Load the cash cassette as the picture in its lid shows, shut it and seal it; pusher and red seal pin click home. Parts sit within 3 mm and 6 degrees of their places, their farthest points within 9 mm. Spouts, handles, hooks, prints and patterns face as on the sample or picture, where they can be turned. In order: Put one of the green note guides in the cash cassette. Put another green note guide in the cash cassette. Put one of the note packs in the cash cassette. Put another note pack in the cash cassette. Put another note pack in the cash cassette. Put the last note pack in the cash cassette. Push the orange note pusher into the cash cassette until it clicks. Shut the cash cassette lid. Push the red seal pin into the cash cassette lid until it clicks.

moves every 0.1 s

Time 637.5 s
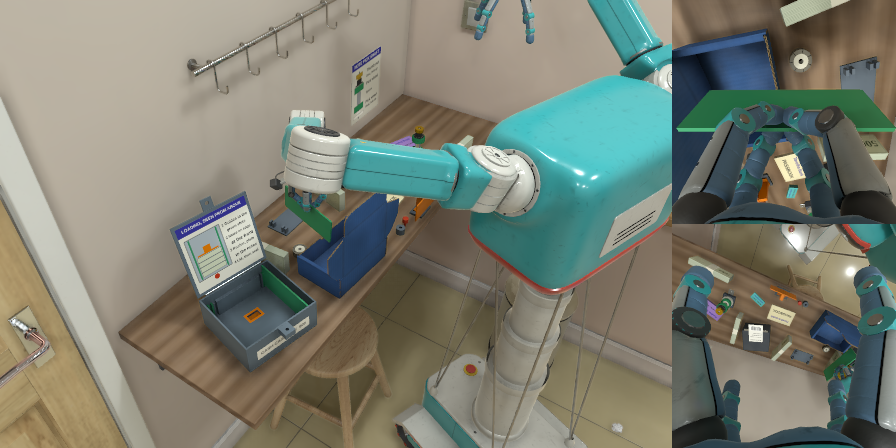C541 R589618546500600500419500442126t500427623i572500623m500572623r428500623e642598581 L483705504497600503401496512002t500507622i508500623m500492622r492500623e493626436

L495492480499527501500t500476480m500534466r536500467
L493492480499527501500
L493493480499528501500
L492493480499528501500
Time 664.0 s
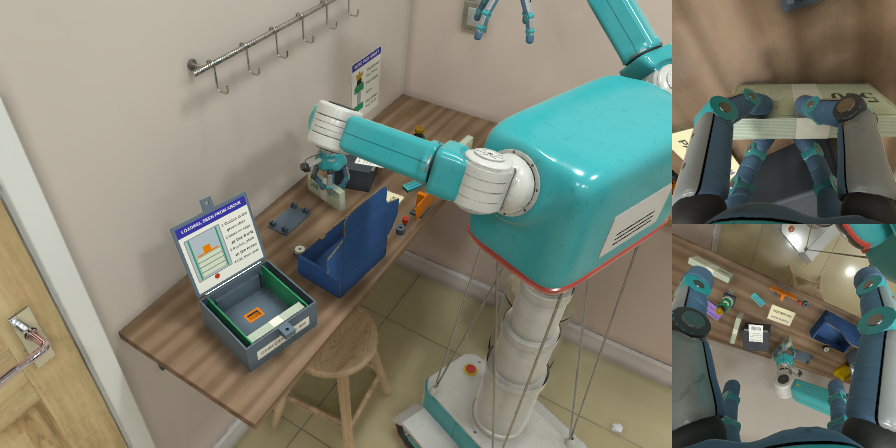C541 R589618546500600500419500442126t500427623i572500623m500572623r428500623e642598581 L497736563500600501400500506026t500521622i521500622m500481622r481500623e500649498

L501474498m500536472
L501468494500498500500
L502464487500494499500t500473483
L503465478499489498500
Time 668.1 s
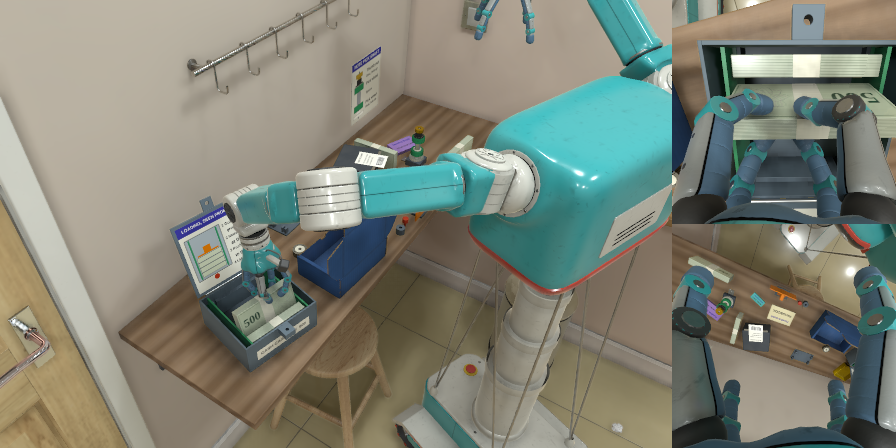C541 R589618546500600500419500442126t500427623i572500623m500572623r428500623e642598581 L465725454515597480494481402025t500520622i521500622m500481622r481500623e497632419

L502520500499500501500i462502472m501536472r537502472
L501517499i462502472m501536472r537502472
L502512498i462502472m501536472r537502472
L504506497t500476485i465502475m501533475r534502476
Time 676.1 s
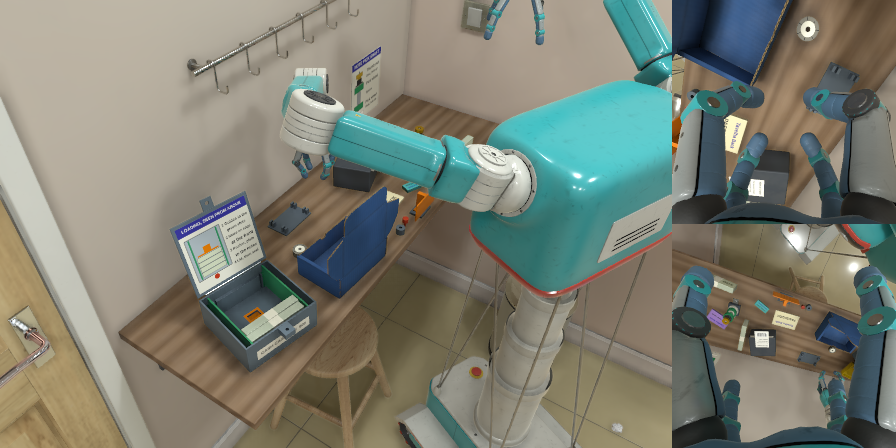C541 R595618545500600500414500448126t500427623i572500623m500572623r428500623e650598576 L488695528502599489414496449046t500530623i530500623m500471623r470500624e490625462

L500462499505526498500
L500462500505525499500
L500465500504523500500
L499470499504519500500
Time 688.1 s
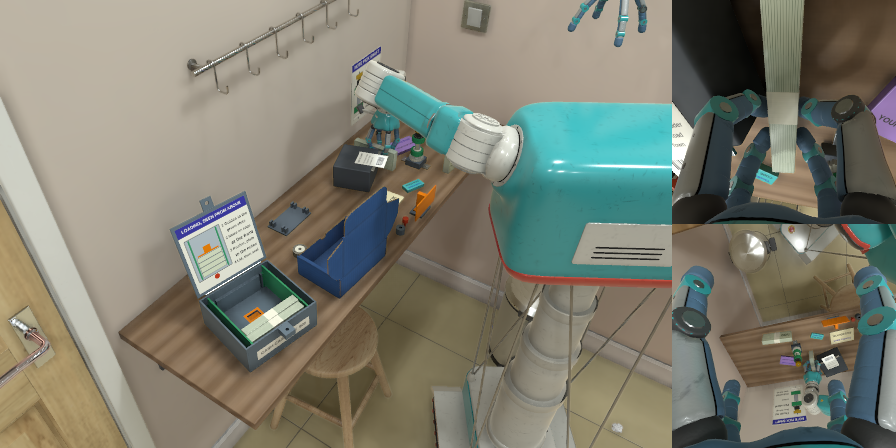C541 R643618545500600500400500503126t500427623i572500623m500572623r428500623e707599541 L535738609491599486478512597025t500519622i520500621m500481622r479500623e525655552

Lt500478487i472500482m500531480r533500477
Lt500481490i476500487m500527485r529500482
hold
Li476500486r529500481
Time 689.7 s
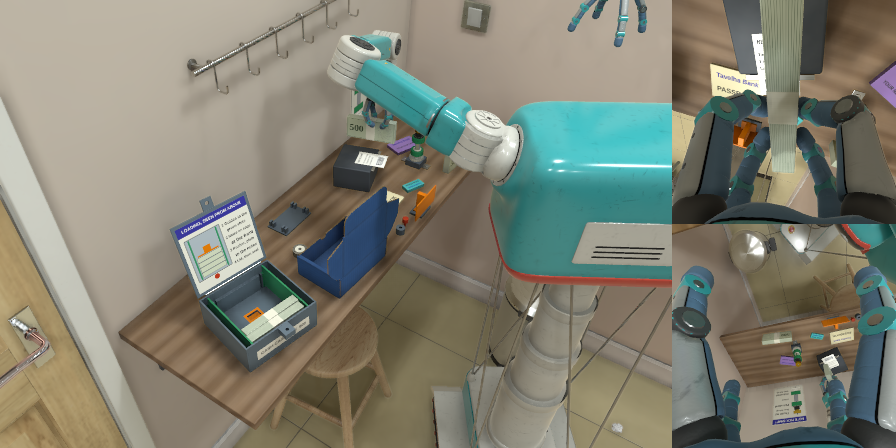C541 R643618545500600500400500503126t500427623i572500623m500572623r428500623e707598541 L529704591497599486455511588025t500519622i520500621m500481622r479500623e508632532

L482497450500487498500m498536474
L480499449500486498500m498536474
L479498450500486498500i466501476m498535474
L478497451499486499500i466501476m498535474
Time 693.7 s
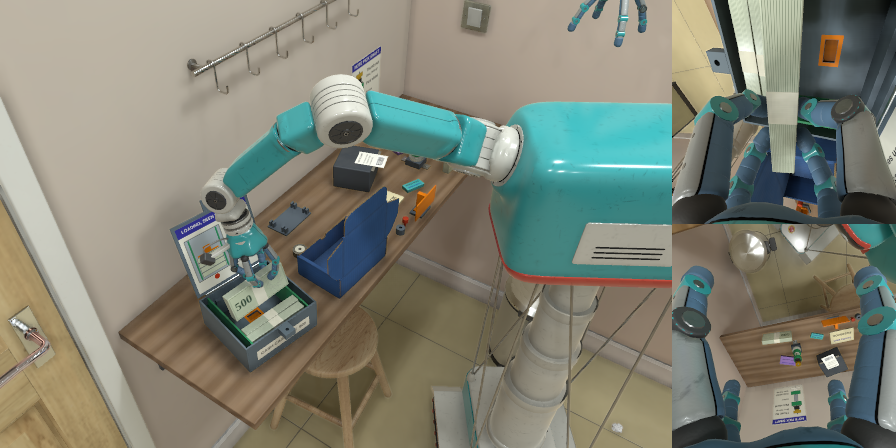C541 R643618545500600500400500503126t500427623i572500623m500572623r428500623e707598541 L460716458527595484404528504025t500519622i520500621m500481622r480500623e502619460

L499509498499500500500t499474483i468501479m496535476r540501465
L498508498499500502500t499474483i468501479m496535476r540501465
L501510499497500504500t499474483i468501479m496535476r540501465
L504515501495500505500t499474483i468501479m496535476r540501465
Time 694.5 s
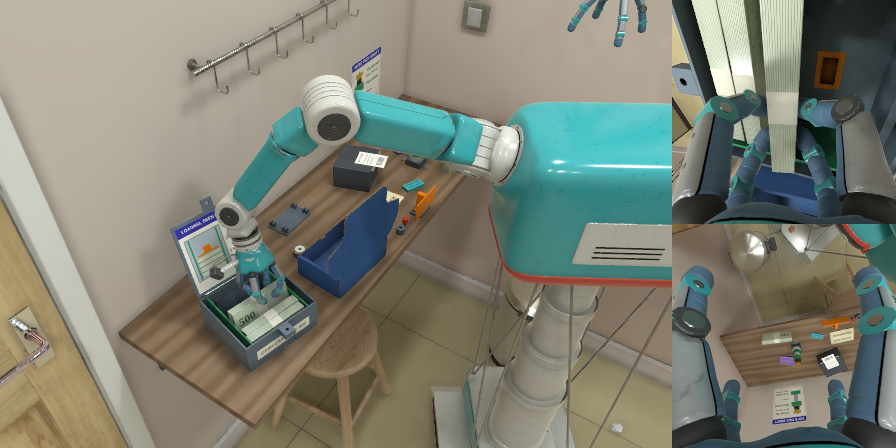C541 R643618545500600500400500503126t500427623i572500623m500572623r428500623e707598541 L461731458520595478402521503025t500519622i520500621m500481622r480500623e497623470

L502512497t499474483i468501480m496535476r540501465
L504506495499500500500t499476484i470501481m496533478r537501469
L504503496t499481490i478501489m495525486r531501478
L503501497t499486493i485501494m495519491r526501483e498502506
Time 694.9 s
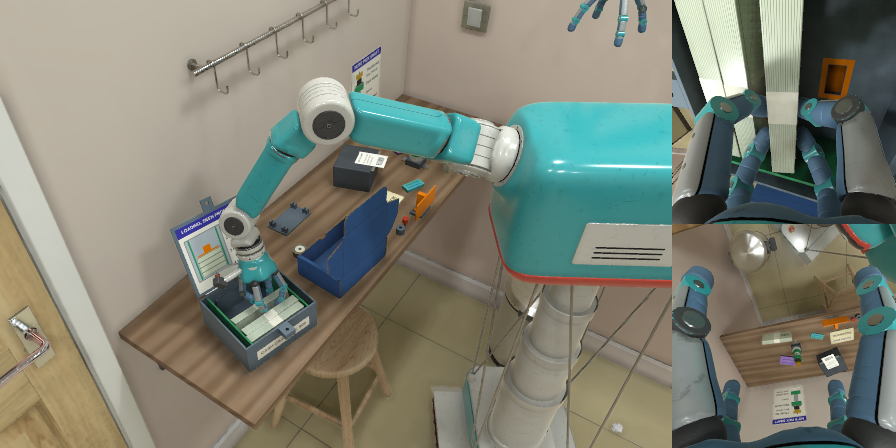C541 R643617545500600500400500503126t500427623i572500623m500572623r428500623e707598541 L463735456520595477402521502025t500519622i520500622m500481622r480500623e495626473

L501500499t499489495i490501497m495515494r522501487
Lt499491496i493501498m495512496r519501490
Lt499493496i495501498m496510496r515501492
Lt499495498i497501499m497508497r512500494
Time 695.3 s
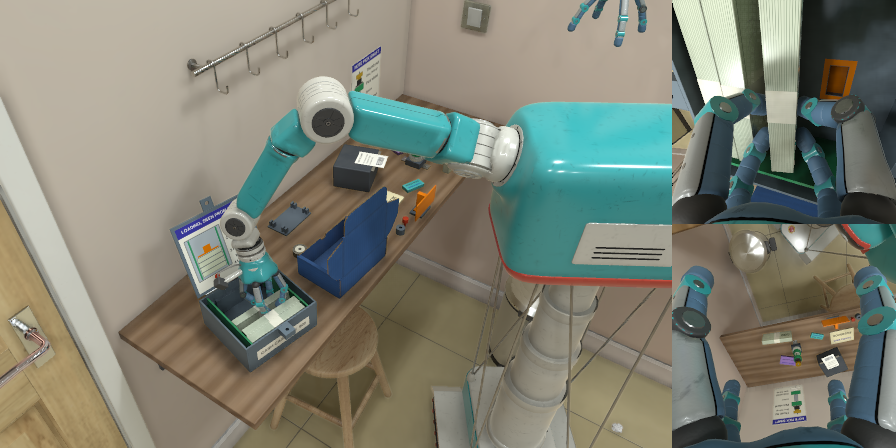C541 R643618545500600500400500503126t500427623i572500623m500572623r428500623e707598541 L463735456520595477402521502027t500520622i521500623m500479623r480500623e495626474

L501499499t500496498i498501499m498505498r508500496
Lt500498500i499500500m499502500r503500499
L501498499t500500499i501500500m500499500r499500500
L500497499t500501500i502500500m500498500r499500500
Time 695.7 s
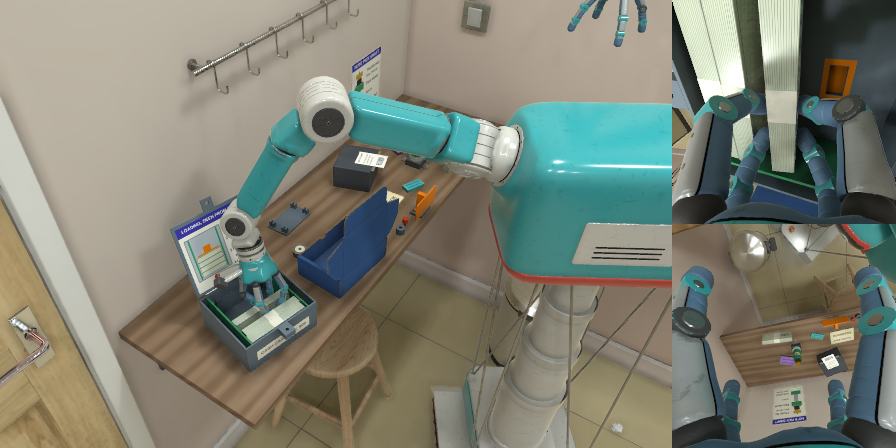C541 R643618545500600500400500503126t500427623i572500623m500572623r428500623e707598541 L463735456520595477402521503029t500521623i522500623m500479623r478500623e495626474

L500496499t500502500i503500500m500497500r498500500e500499501
L500492499t500504500i505500500m500495500r497500500e502495501
L501488499t500506500i507500500m500493500r494500500e504491498
L501481500t500506500i507500500m500492500r494500500e506487495
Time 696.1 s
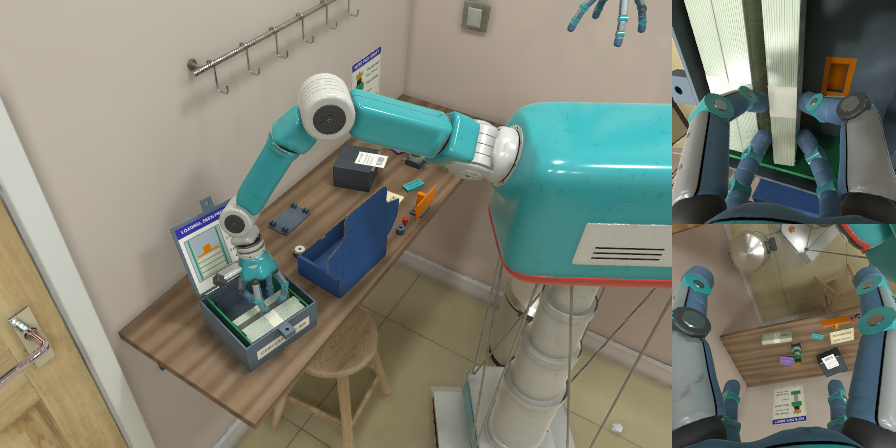C541 R643618545500600500400500503126t500427623i572500623m500572623r428500623e707599541 L463732456521595477402522502037t500525623i526500623m500475623r475500623e496624474

L500476501t500503500i504500500m500495500r496500500
L503475506t500503500i503500500m500497500r497500500
L507476514i501500500
L514480526
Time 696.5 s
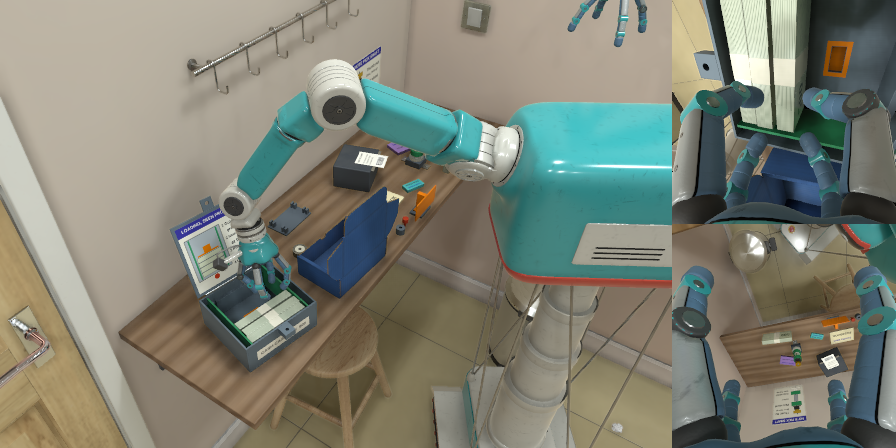C541 R643618545500600500400500503126t500427623i572500623m500572623r428500623e707598541 L464722459520595477402521502047t500530623i530500623m500470623r470500623e501616471

L520485538501500500500
L523490546
L524494548501499501500
L524497549501499502500
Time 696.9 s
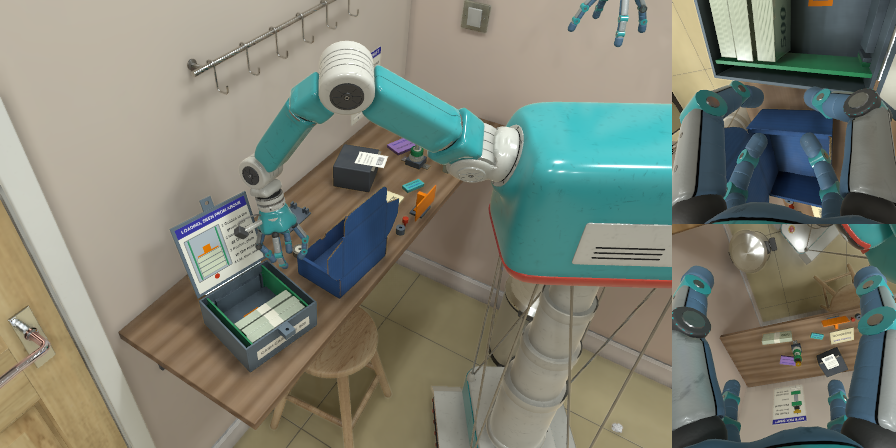C541 R643618545500600500400500503126t500427623i572500623m500572623r428500623e707598541 L474718478519596478402520502047t500530623i530500623m500469623r470500623e505609472

L524498549502499502500e502497505
L525498549502498501500e499500505
L525498549502498501500e497501508
L526499548502499502500e496503510
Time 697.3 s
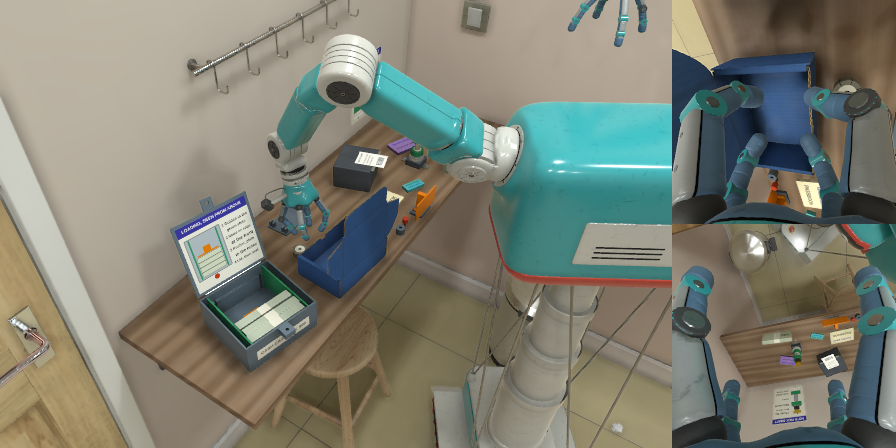C541 R643617545500600500400500503126t500427623i572500623m500572623r428500623e707598541 L485717499517597481402518501048t500530623i530500623m500469623r470500623e505608475

L528499547502499502500
L529498546502498502500
L530498545502498502500
L532498544503498502500
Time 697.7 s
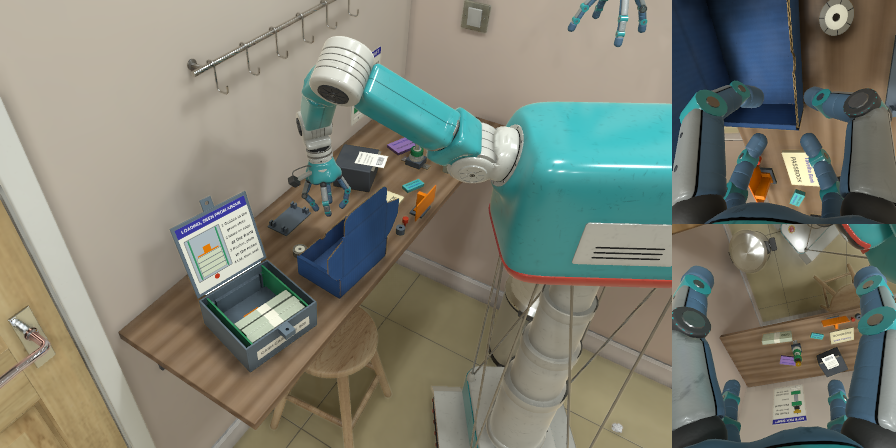C541 R643618545500600500400500503126t500427623i572500623m500572623r428500623e707598541 L497717520514598484401514499048t500530623i530500623m500469623r470500623e502611480

L534498543503498502500
L535498541502499502500
L536498540502499502500
L537498540502498502500
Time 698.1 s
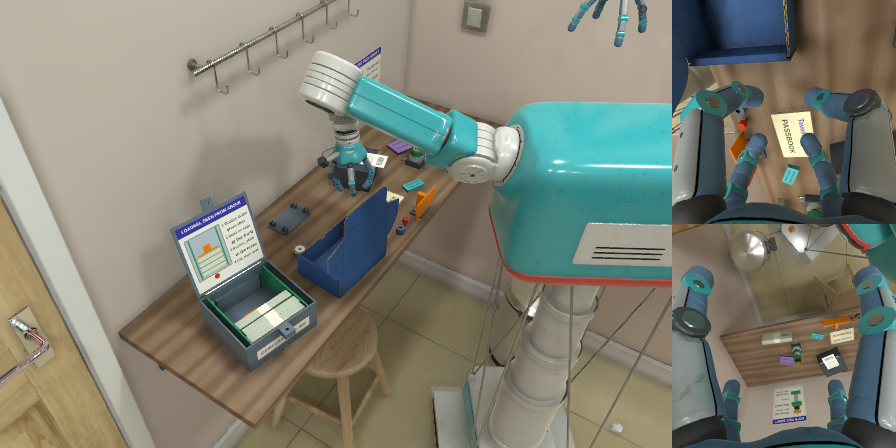C541 R643618545500600500400500503126t500427623i572500623m500572623r428500623e707598541 L513716539511599487401511498048t500530623i530500623m500469623r470500623e497621487

L539498539503498502500
L540497537503498502500
L541497536502498502500e495549536
L542498535502498502500
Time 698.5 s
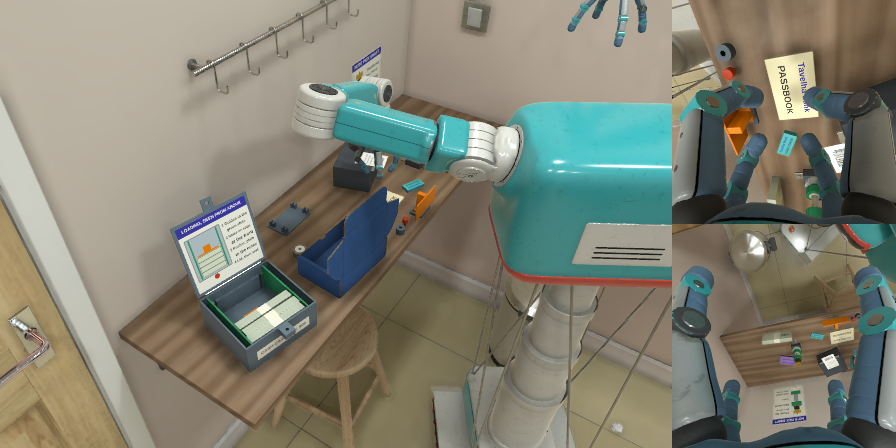C541 R643618545500600500400500503126t500427623i572500623m500572623r428500623e707598541 L530715556509599491400508496048t500530623i530500623m500469623r470500623e492642500

L544498534503499502500
L545498532503499502500
L545498531502498502500
L546499530502498502500
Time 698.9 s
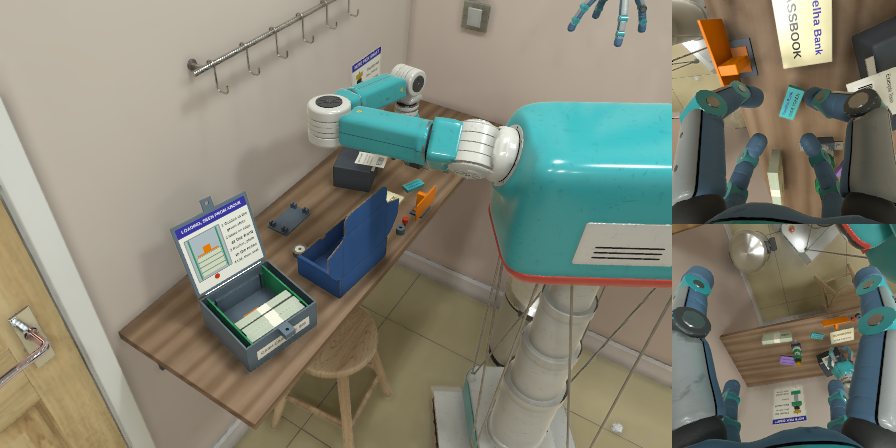C541 R643618545500600500400500503126t500427623i572500623m500572623r428500623e707598541 L550715571505600494400505493048t500530623i530500623m500469623r470500623e498659520

L546500529502499502500
L546501529502499501500
L546502530503499501500
L544504532503499502500
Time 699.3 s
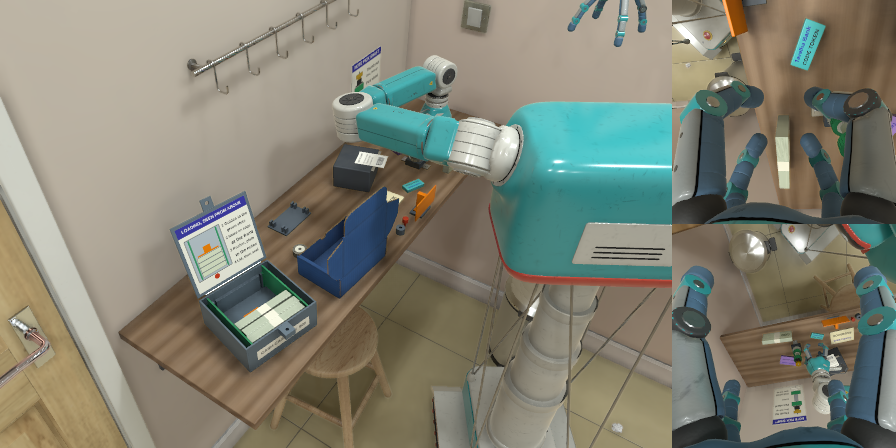C541 R643618545500600500400500503126t500427623i572500623m500572623r428500623e707598541 L570716584503600497400503492048t500530623i530500623m500469623r470500623e513668539

L543505533502499502500
L541508535502499501500
L538511536502499501500
L531517533
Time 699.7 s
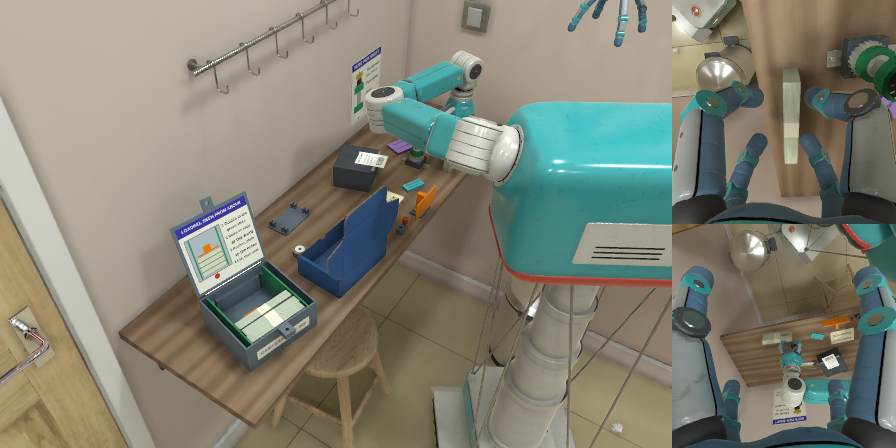C541 R643618545500600500400500503126t500427623i572500623m500572623r428500623e707598541 L588720600500600499400500490048t500530623i530500623m500469623r470500623e532671553

L524522529
L515522520
L507518511501500500500
L502510504
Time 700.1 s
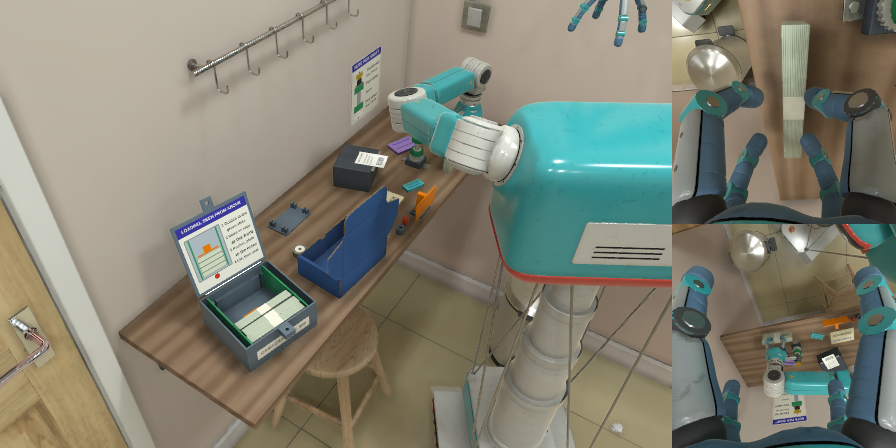C541 R643618545500600500400500503126t500427623i572500623m500572623r428500623e707598541 L595729610500600500400500490048t500530623i530500623m500469623r470500623e545674557

hold
hold
hold
Le498494501
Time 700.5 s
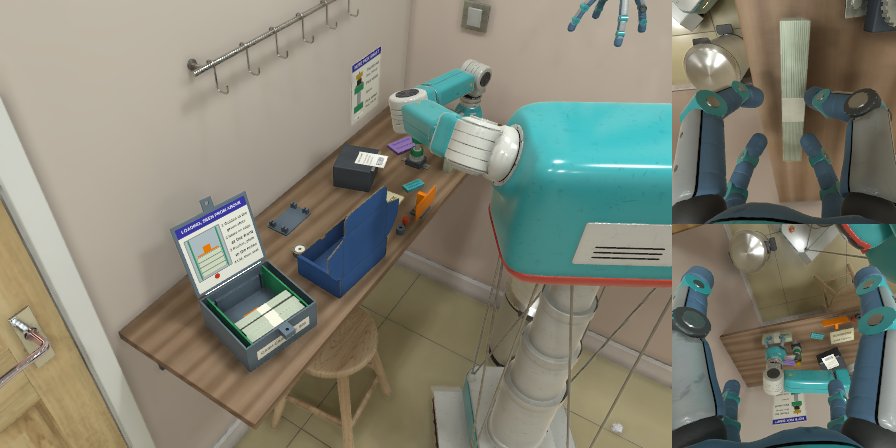C541 R643618545500600500400500503126t500427623i572500623m500572623r428500623e707598541 L596731610500600500400500490048t500530623i530500623m500469623r470500623e545675557

Le497483504
L500498500e497476505
Le499475505
Le501473505
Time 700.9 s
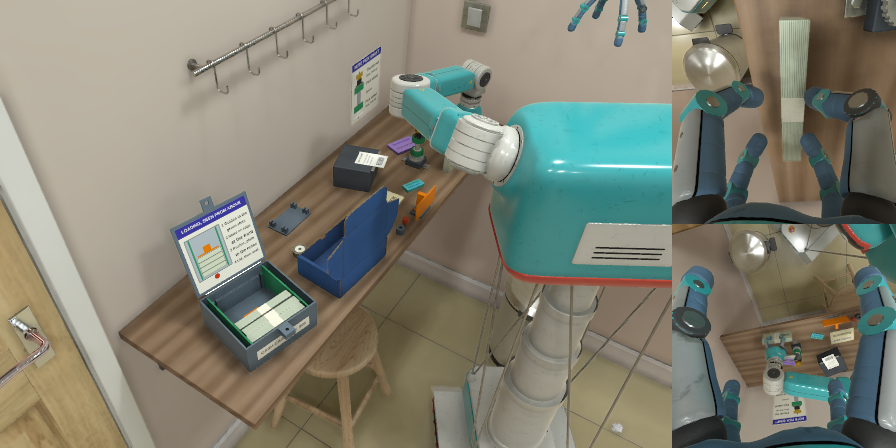C541 R643618545500600500400500503126t500427623i572500623m500572623r428500623e707599541 L596731610500600500400500490048t500530623i530500623m500469623r470500623e544666559

Le502474504
Le503477503
Le505477503
L500498499e507476503
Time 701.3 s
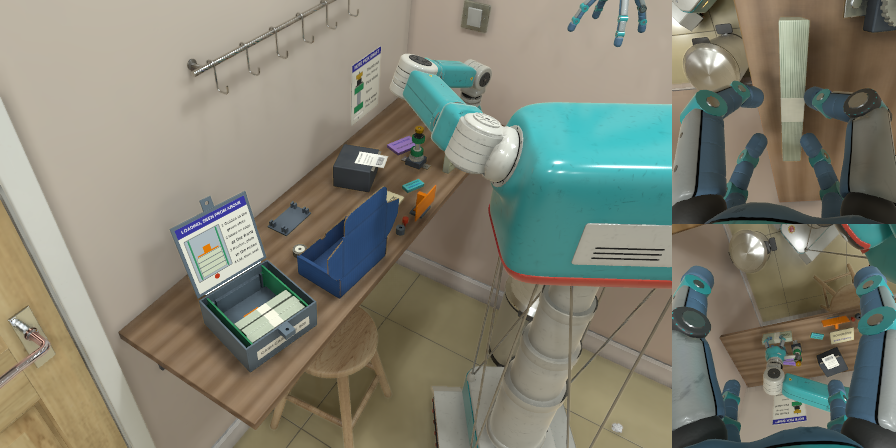C541 R643618545500600500400500503126t500427623i572500623m500572623r428500623e707599541 L596731610500600500400500490048t500530623i530500623m500469623r470500623e546655561

Le509476503
Re500498501 Le511476502
Le513478502
Le513480501
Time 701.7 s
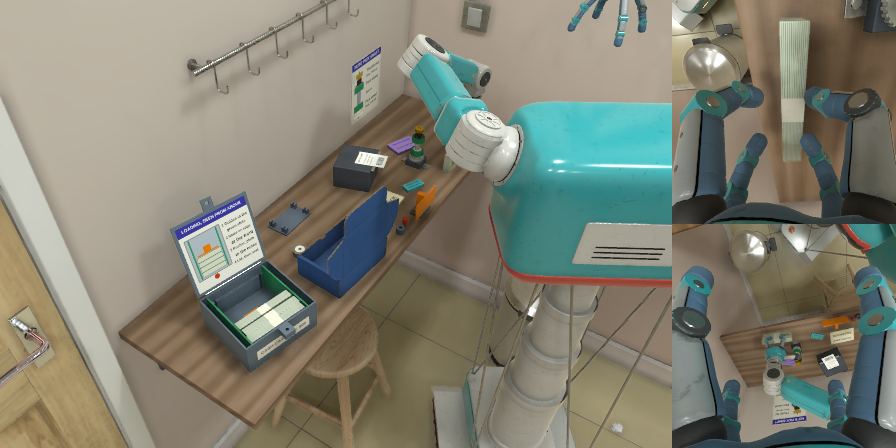C541 R643618545500600500400500503126t500427623i572500623m500572623r428500623e707598541 L596731610500600500400500490048t500530623i530500623m500469623r470500623e551645562

Le511483500
L500498499
hold
hold
L499499500
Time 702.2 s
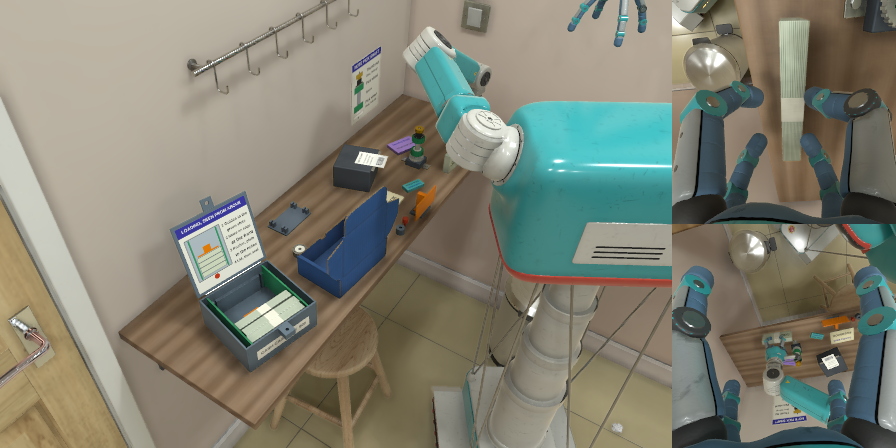C541 R643618545500600500400500503126t500427623i572500623m500572623r428500623e707598541 L596730610500600500400500491048t500530623i530500623m500469623r470500623e554640563

L497502501500499499500
L496505503499498498500
L496508503
L498509501t500496500i496500500m500504500r505500500
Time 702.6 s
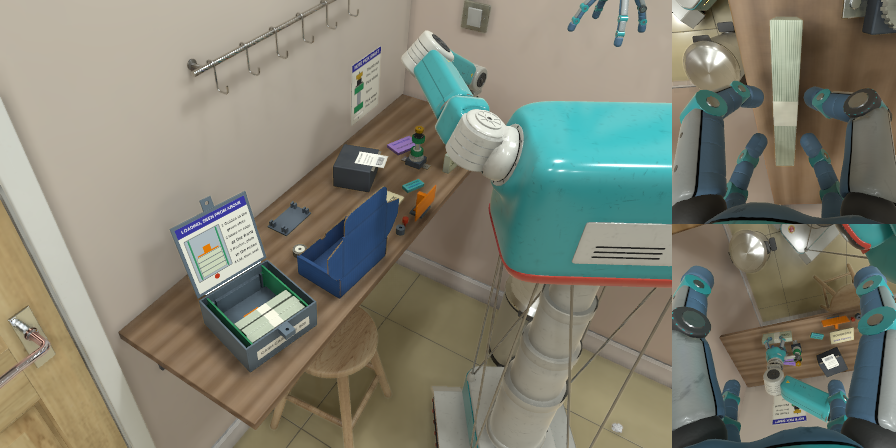C541 R643618545500600500400500503126t500427623i572500623m500572623r428500623e707598541 L594733611502600499401502489048t500530623i530500623m500469623r470500623e553643563

L500509499m500505500
L500508499t500496500i496500500m500505500r505500500
L500505499t500496500i496500500m500505500r506500500
Lt500496500i496500500m500505500r505500500
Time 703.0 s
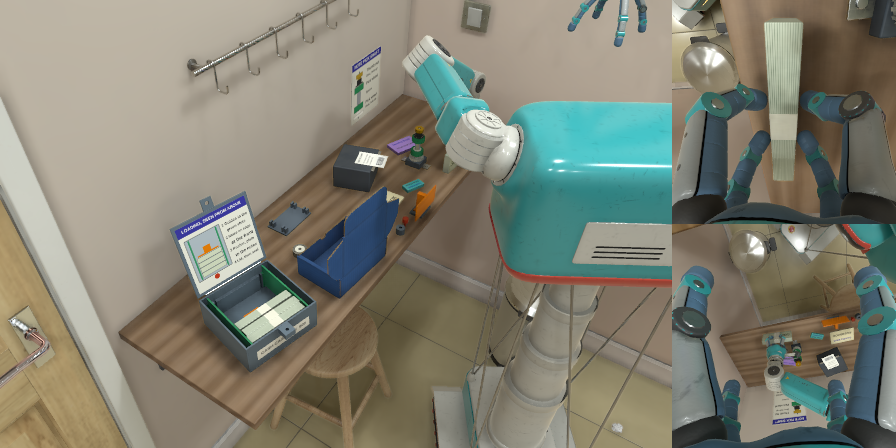C541 R643618545500600500400500503126t500427623i572500623m500572623r428500623e707598541 L594737611502600499401501489038t500526623i526500623m500474623r475500623e554646563

Lt500496500i496500500m500505500r506500500
Lt500496500i496500500m500505500r506500500
Lt500496500i496500500m500501499r501500499
Lt500501500i495500500m500500499r500500499
Lt500490496i485500494m500517493r518500492
Lt500479489i471500483m500532482r533500481
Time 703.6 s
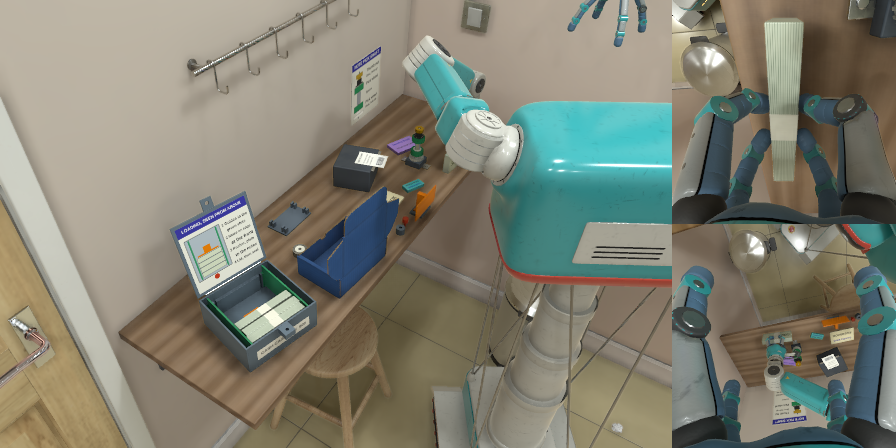C541 R643618545500600500400500503126t500427623i572500623m500572623r428500623e707598541 L594737611502600499401501489030t500522623i521500623m500478623r478500623e554646563

Lt500471482i463500472m500539471r541500469
Lt500473482m500537472
hold
Lt500475483
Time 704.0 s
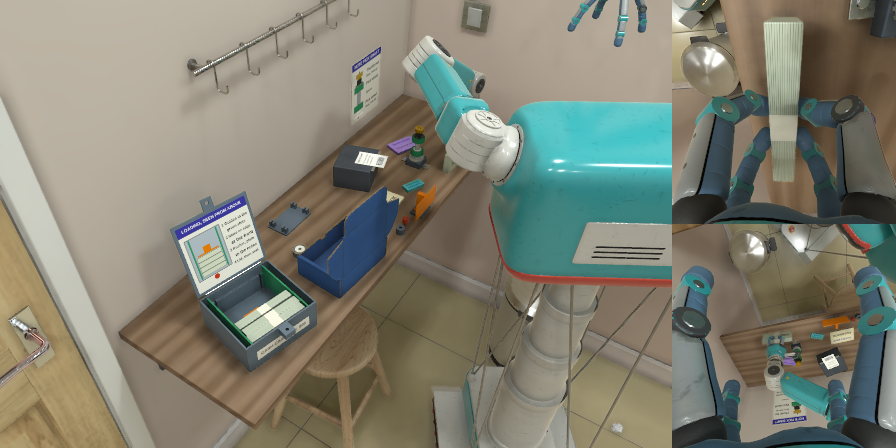C541 R643618545500600500400500503126t500427623i572500623m500572623r428500623e707598541 L594737611502600499401502489025t500519622i520500622m500480622r480500623e554646563

hold
L500497499
L500491499
L500484499
L500475499
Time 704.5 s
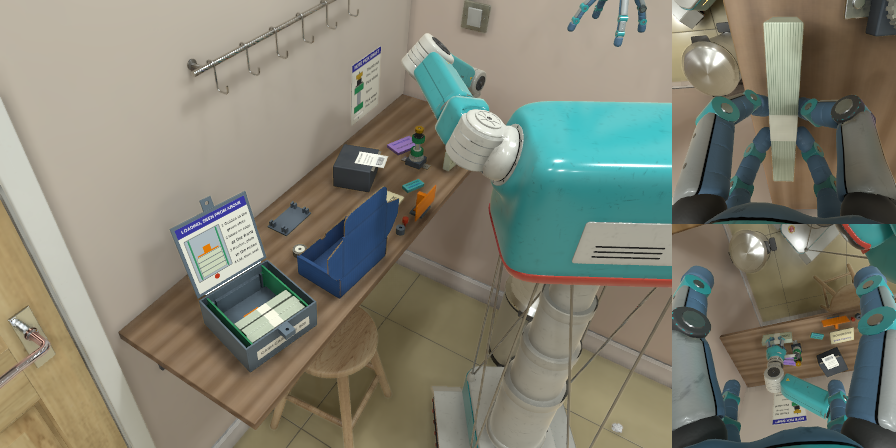C541 R643618545500600500400500503126t500427623i572500623m500572623r428500623e707598541 L594734612502600499401502489025t500519622i520500622m500480622r480500623e553644563

L499467499500501500500
L497458499499503500500
L495452498498504500500
L490454497498505500500
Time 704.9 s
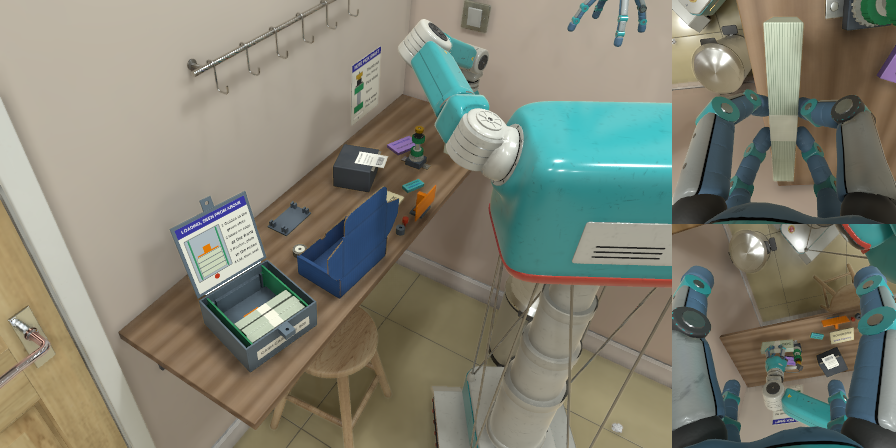C541 R643618545500600500400500503126t500427623i572500623m500572623r428500623e707598541 L593717611501600498400501493025t500519622i520500622m500480622r480500623e550634561

L484460495498505500500
L476470492498505500500
L469476490498505500500
L464475488497505500500
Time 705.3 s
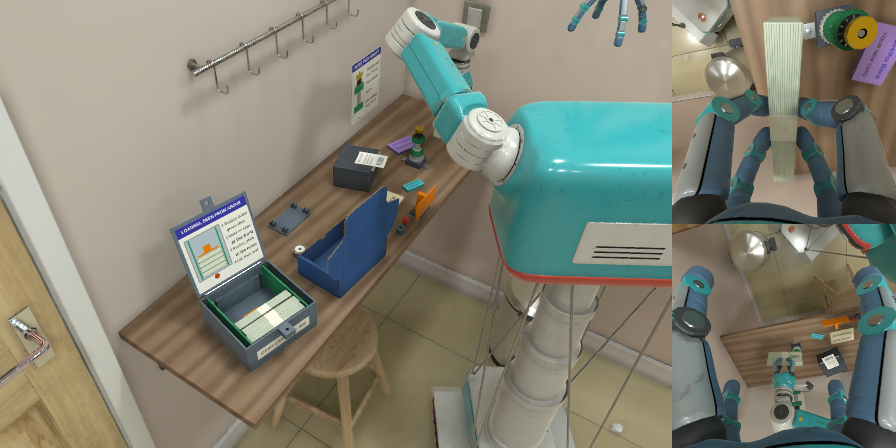C541 R643618545500600500400500503126t500427623i572500623m500572623r428500623e707598541 L583704609501600495400501500025t500519622i520500622m500480622r480500623e541626556

L461471486497505500500
L458472485497505500500
L457475485498505500500
L458481485498504500500
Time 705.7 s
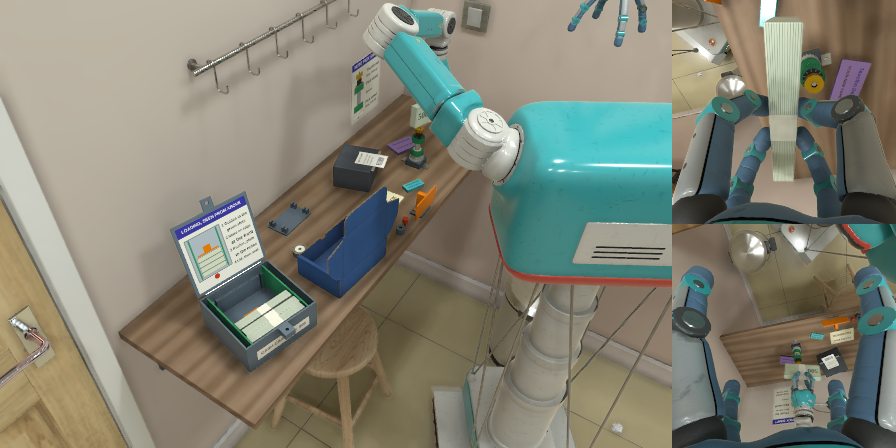C541 R643618545500600500400500503126t500427623i572500623m500572623r428500623e707598541 L565693603501600491400501508025t500519622i520500622m500480622r480500623e528621547

L461486485499503500500
L470491487
L481493490
L491496495i464499472m499537472r539499470
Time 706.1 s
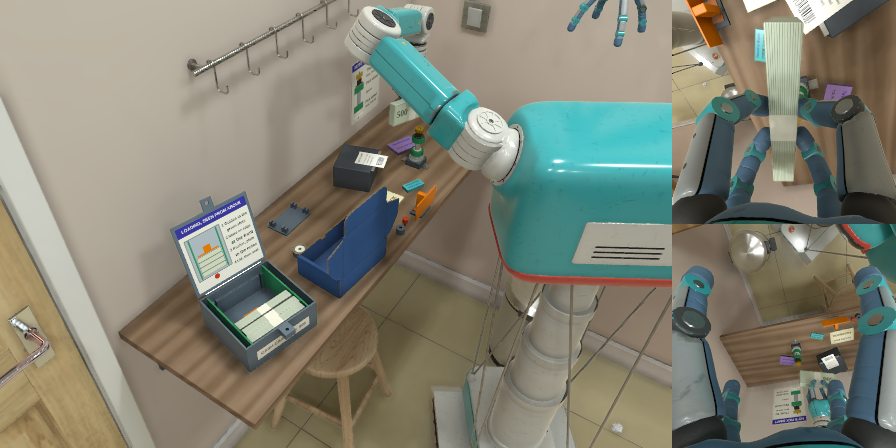C541 R643618545500600500400500503126t500427623i572500623m500572623r428500623e707598541 L551689597501600490401502511025t500519622i520500622m500480622r480500623e519620539

Li464499472m499537472r539499470
Li464499472m499537472r539499470
Li464499472m499537472r539499470
Li464499472m499537472r539499470 B500500501
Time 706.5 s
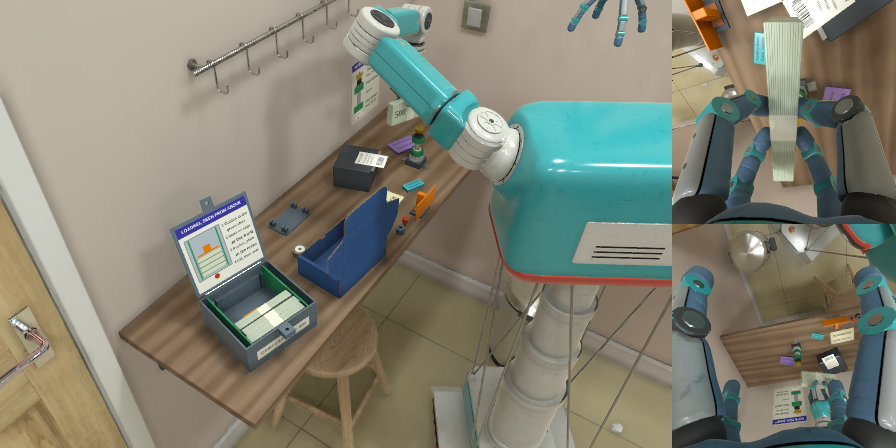C541 R643618545500600500400500503126t500427623i572500623m500572623r428500623e707598541 L550689597500600490401501511025t500519622i520500622m500480622r480500623e518620538

Li464499472m499537472r539499470 B498500507
Li464499472m498537472r539499470 B494500520
L499497497i464499472m498537473r539499470 B490500537
Li464499472m498537473r539499470 B486501549
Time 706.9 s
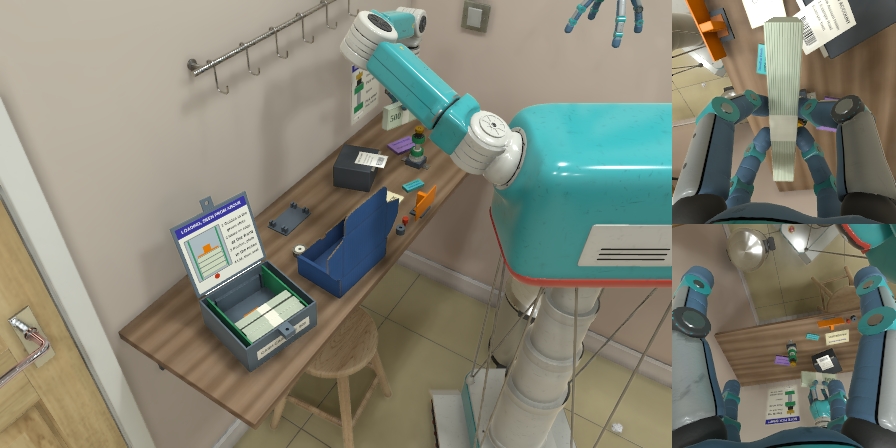C541 R640618543500600500400500498126t500427623i572500623m500572623r428500623e704598542 L545689590501599490400501505025t500519622i520500622m500480622r480500623e516620529

R499498496 Li464499472m498537473r539499470 B483502559
L500498499i464499472m498537472r539499470 B481504570
R499499501 Li464499472m498537472r539499470 B479505580
L499499499i464499472m498537472r539499470 B479506588
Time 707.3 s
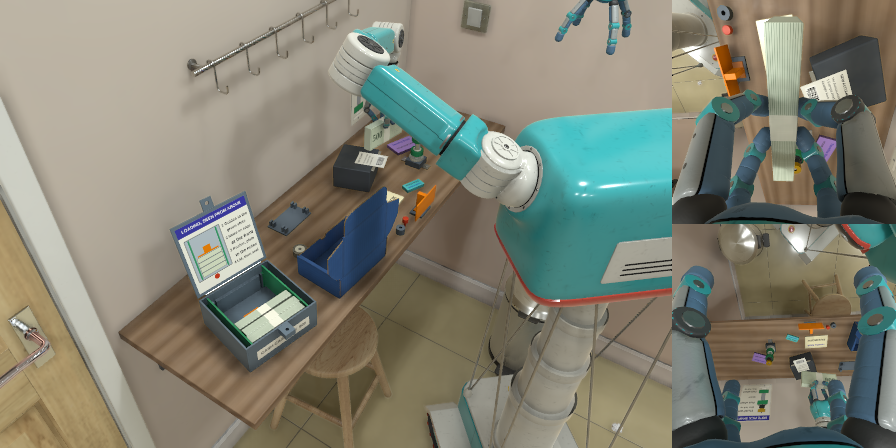C541 R631617534500600500402500482126t500427623i572500623m500572623r428500623e694598543 L530688566502600490401501490025t500519622i520500622m500480622r480500623e511620502

Li464499472m498537472r539499470 B480507593
Lt500476484i464499471m498537472r539499470 B481509591
Li464499471m498537472r539499470 B483511584
Li464499471m498537472r539499470 B487513575
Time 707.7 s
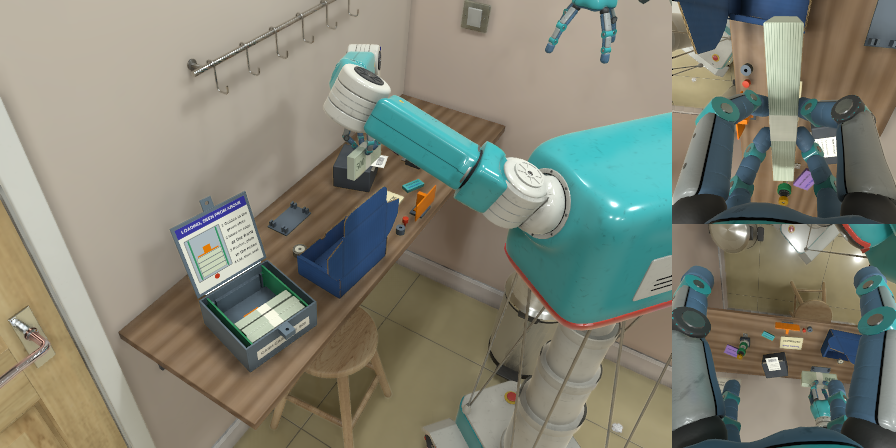C541 R622617524500600500406500465126t500427623i572500623m500572623r428500623e682598545 L517688536504600491404501472025t500519622i520500622m500480622r480500623e509620470

Li464499472m498537472r539499470 B491515559
Li464499472m498537472r539499470 B494517537
L501499503i464499471m498537472r539499470
R502499501 Li464499471m498537472r539499470
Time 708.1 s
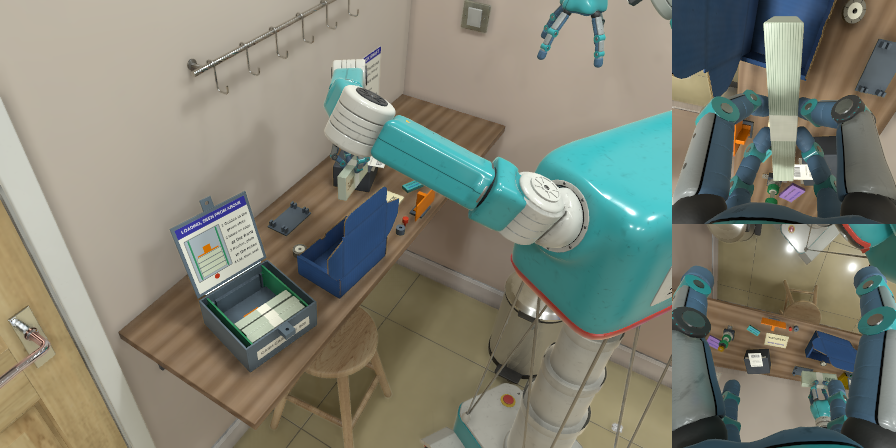C541 R616617520500600500411500455126t500427623i572500623m500572623r428500623e674598547 L510689521505600492408501462025t500519622i520500622m500480622r480500623e510620454

Li464499471m498537472r539499470
L501497498i464499471m498537472r539499470
Li464499471m498537472r539499470
Li464499471m498537472r539499470
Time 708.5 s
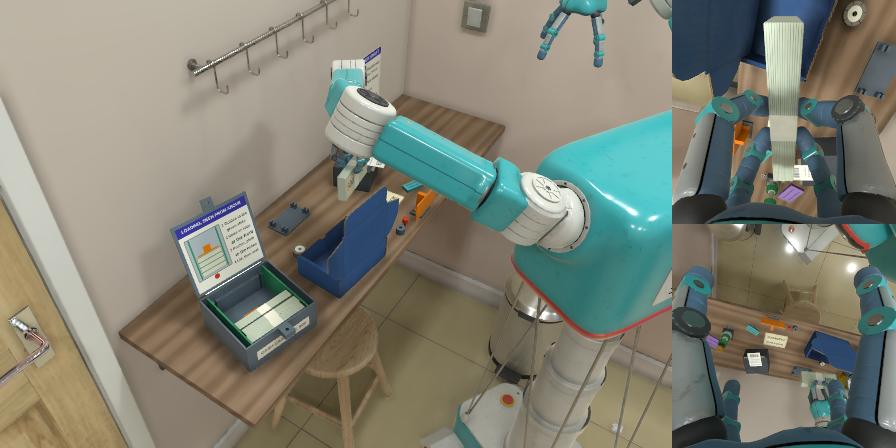C541 R617617520500600500411500454126t500427623i572500623m500572623r428500623e674598547 L510688521505600492408501461025t500519622i520500622m500480622r480500623e510620454

Li464499471m498537472r539499470
Li464498471m498537472r539499470
L501498499i464498471m498537472r539498469
Li464498471m497537472r539498469
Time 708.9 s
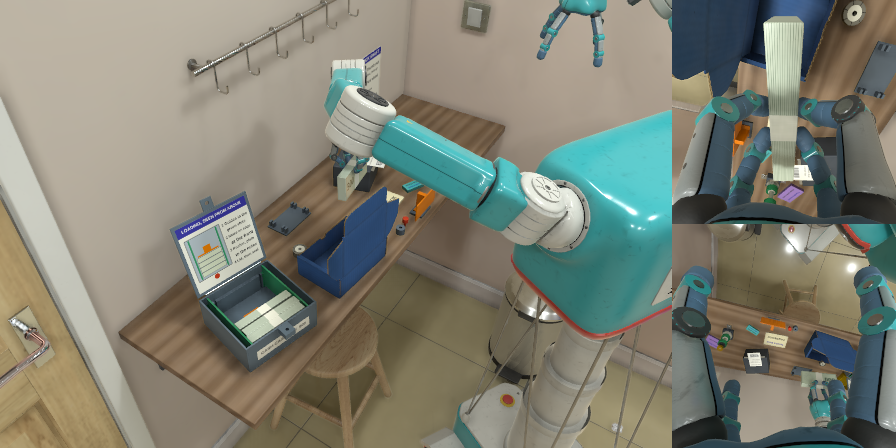C541 R616617520500600500411500454126t500427623i572500623m500572623r428500623e674598547 L510688521505600492408501461025t500519622i520500622m500480622r480500623e510620454

L497499495i464498471m497537472r539498469 B500500500
L492502488i464498471m497537472r539498469
L484506479499501500500i464498471m497537472r539498469
L477509467499504499500i464498471m497537472r539498469
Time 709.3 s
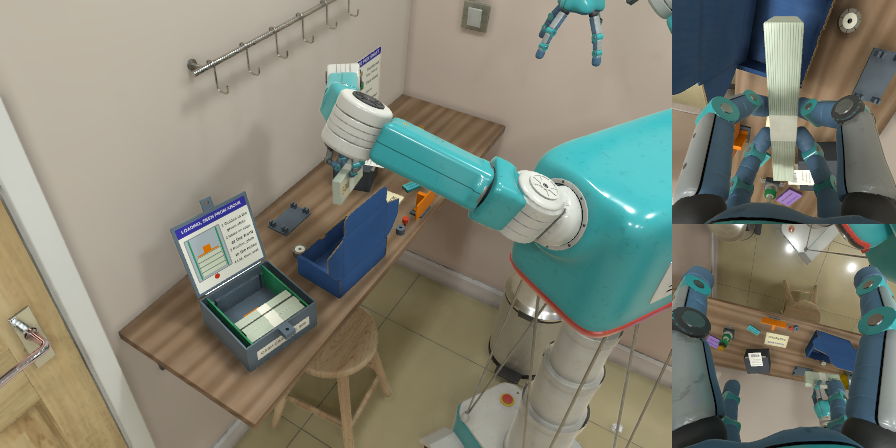C541 R616618521500600500411500455126t500427623i572500623m500572623r428500623e674598548 L506690518505599491407501462025t500519622i520500622m500480622r480500623e509621451

L472510459498506498500i464498471m497537472r539498469
L469511458498508498500i464498471m497537472r539498469
L467511459497509498500i464498471m497537472r539498469
L466510459496509497500i464498471m497537472r539498469
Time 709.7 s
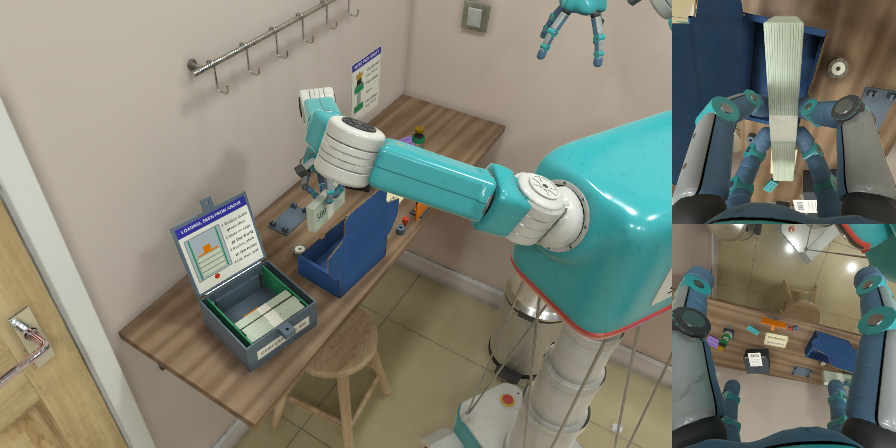C541 R617617521500600500411500455126t500427623i572500623m500572623r428500623e674598547 L493696499507599487404503473025t500519622i520500622m500480622r480500623e506624437

L466509459497509497500i464498471m497537472r539498469
L464509460497509497500i464498471m497537472r539498469
L463510461497510497500i464498471m497537472r539498469e498506490
R500499499 L463510463497510497500i464498471m497537472r539498469e498507494
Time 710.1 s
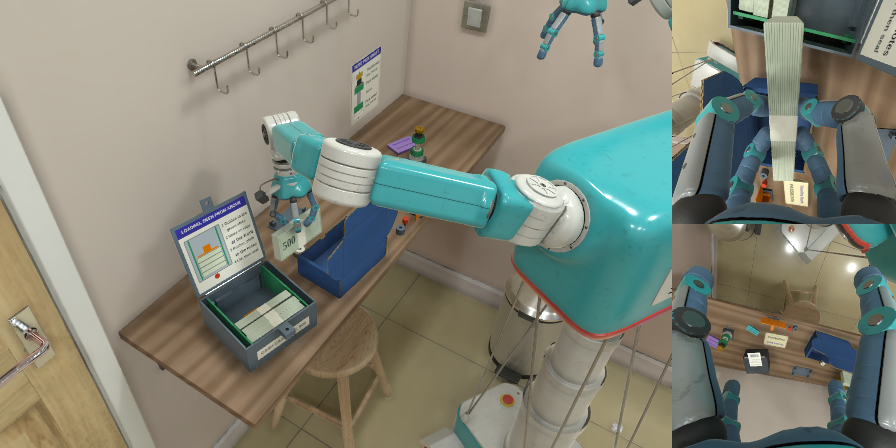C541 R617617520500600500411500454126t500427623i572500623m500572623r428500623e674598547 L477701481509598481401507486025t500519622i520500622m500480622r480500623e505628430

L463509464497509497500i464498472m497537472r539498470e498508497
L463510463497508497500t499476485i464498472m497537472r539498470e498509500
L465511466498507498500t499476485i464498472m497537472r539498469
L469513469499506499500t499476485i464498472m497537472r539498469
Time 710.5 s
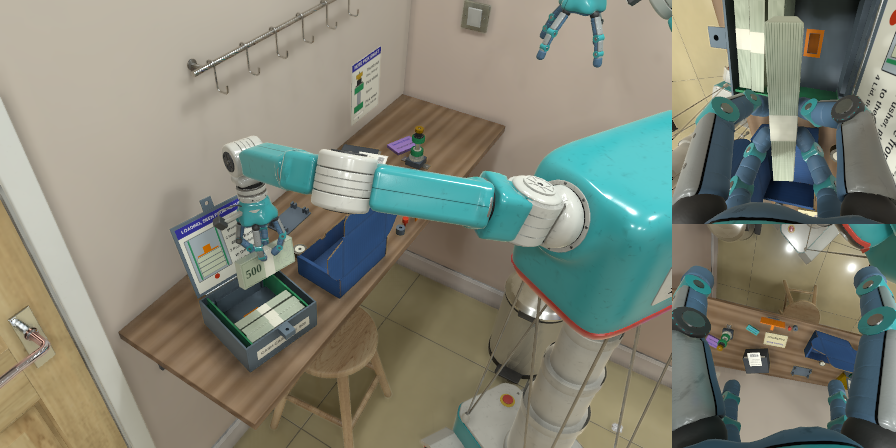C541 R616618520500600500411500454126t500427623i572500623m500572623r428500623e674598547 L460706465511596476401511498025t500519622i520500622m500480622r480500623e504632429

L476514476t499476485i464498472m497537472r539498469
L486513485t499476485i464498472m497537472r539498470
L494509492t499476485i464498472m497537472r539498470
Lt499476485i464498472m497537472r539498470
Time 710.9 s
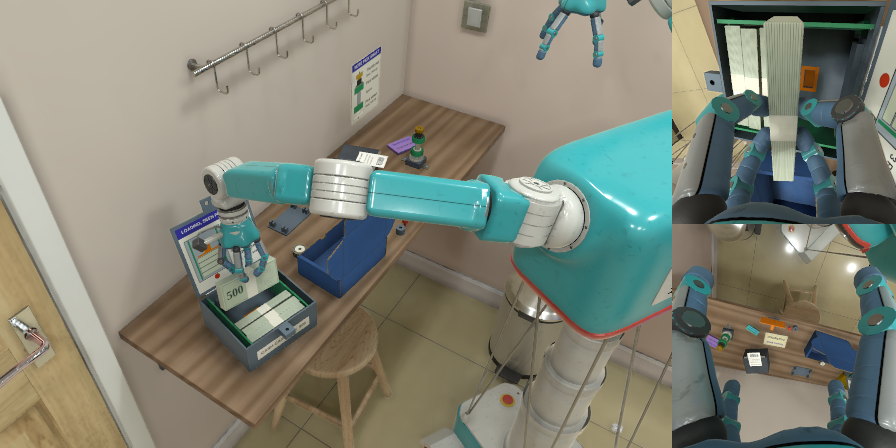C541 R616618520500600500411500454126t500427623i572500623m500572623r428500623e674598547 L453713458511596475401512501025t500519622i520500622m500480622r480500623e503636430

Lt499476485i464498472m497537472r539498469
Lt499476485i464498472m497537472r539498469
Lt499476485i464498472m497537472r539498469
L502500501t499476485i464498472m497537472r539498470
